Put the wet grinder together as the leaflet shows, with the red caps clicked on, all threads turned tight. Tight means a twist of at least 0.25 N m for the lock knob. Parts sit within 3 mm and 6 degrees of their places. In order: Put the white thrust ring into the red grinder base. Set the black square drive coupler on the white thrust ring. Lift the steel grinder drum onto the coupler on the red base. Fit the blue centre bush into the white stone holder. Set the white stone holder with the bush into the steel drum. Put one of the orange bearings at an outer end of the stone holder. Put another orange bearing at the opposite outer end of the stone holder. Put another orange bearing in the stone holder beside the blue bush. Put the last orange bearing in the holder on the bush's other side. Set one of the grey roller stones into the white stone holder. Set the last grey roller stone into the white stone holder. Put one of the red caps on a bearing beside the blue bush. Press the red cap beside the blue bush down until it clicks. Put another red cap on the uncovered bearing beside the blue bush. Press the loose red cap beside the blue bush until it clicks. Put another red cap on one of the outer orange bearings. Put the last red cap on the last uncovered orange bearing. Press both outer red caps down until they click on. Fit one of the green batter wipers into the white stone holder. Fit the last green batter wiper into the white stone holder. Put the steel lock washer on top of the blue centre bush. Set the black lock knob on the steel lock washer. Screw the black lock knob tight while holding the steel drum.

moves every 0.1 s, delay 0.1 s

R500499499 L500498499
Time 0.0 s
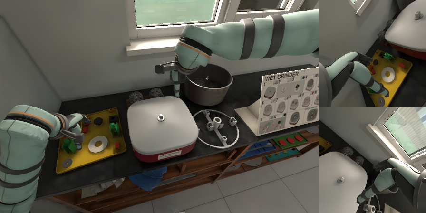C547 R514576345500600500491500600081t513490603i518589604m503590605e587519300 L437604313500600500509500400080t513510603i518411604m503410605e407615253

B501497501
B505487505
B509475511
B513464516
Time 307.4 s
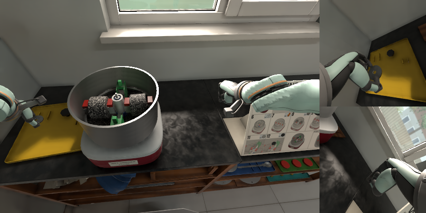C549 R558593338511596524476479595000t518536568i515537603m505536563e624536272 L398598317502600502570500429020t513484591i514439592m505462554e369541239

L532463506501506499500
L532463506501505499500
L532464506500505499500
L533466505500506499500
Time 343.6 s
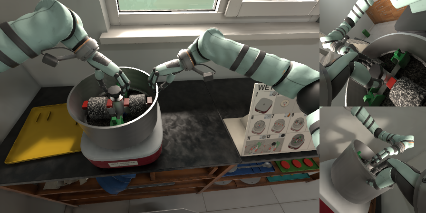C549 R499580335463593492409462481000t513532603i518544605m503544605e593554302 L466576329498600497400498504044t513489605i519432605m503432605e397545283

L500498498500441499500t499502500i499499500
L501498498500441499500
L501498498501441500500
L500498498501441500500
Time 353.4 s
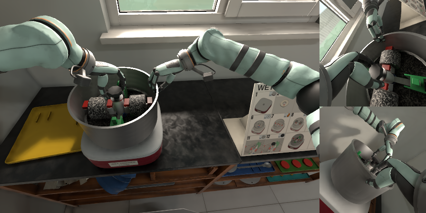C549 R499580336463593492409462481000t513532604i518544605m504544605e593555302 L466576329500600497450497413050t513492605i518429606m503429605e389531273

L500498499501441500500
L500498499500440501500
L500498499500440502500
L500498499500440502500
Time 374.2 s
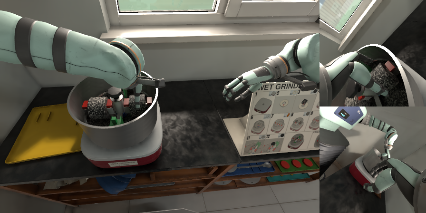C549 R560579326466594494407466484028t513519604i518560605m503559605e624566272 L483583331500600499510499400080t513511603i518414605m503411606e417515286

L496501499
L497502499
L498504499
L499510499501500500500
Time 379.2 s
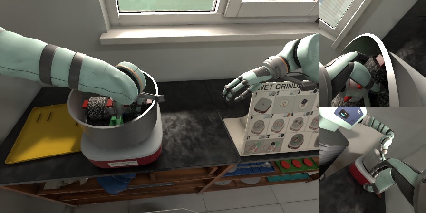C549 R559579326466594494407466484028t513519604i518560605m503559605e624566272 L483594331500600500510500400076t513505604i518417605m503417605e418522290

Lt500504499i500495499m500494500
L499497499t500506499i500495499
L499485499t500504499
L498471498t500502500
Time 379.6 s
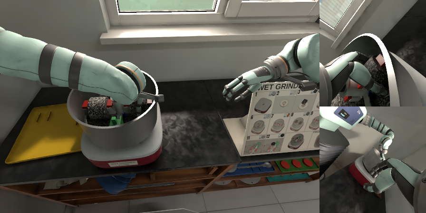C549 R560579326466594494407466484028t513519604i518560605m503559605e624566272 L483594331500600500510500400080t513510603i518411604m503411605e418522290

L495457497
L489450495
L478455490
L466467486
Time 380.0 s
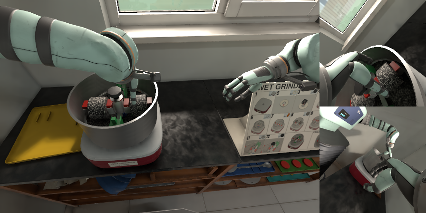C549 R559579326466594494407466484028t513519604i518560605m503559605e623566272 L480575330500600500510500400080t513511603i518411604m503410605e414513284

L454479483
L445487480
L440490477
L439491476
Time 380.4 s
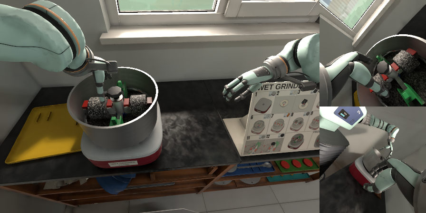C549 R559579326466594494407466484028t513519604i518560605m503559605e624566272 L459567322501600501510501400080t513511603i518411604m503410605e397510269

L439491476
L439492476
L440492477
L444492478
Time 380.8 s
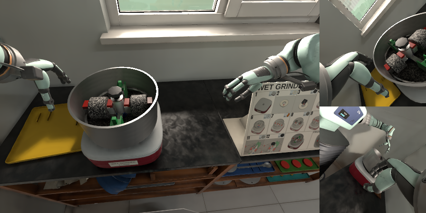C549 R560579326466594494407466484028t513519604i518560605m503559605e624566272 L434564312501600501509501400080t513511603i518411604m503410605e378517245

L456494482
L470495488
L484497494
hold
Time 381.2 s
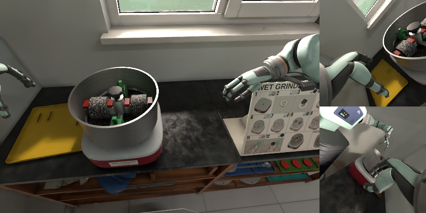C549 R560579326466594494407466484028t513519604i518560605m503559605e624566272 L417561306501600501510500400080t513511603i518411604m503410605e372524225

hold
hold
hold
hold
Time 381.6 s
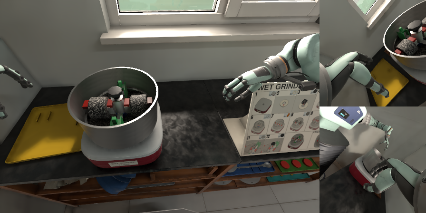C549 R560579326466594494407466484028t513519604i518560605m503559605e624566272 L416561306500600500510500400080t513511603i518411604m503410605e372524224

hold
hold
hold
hold
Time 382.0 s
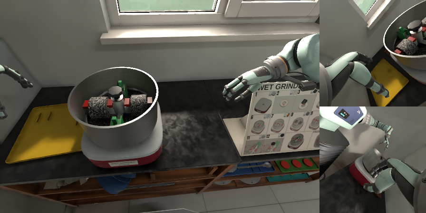C549 R560579326466594494407466484028t513519604i518560605m503559605e624566272 L416561306500600500510500400080t513511603i518411604m503410605e372524224

hold
hold
hold
hold
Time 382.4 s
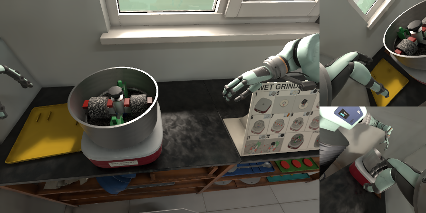C549 R560579326466594494407466484028t513519604i518560605m503559605e624566272 L416561306500600500510500400080t513511603i518411604m503410605e372524224

done
